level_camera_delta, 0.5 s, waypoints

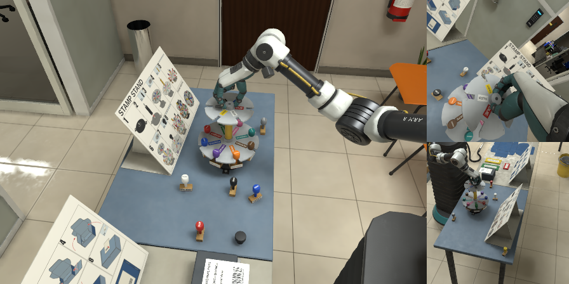R 44 626 794, -2 100 1, -100 -2 -2, 20, tips 15 30 123, 25 66 125, 6 66 124, -10 43 56, -22 42 51. Base. Camera 888, -1 71 71, 100 1 0

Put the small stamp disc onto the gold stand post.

R500514500500500500485t503530487i497483494m500485494r500500500l501499501 B500500500
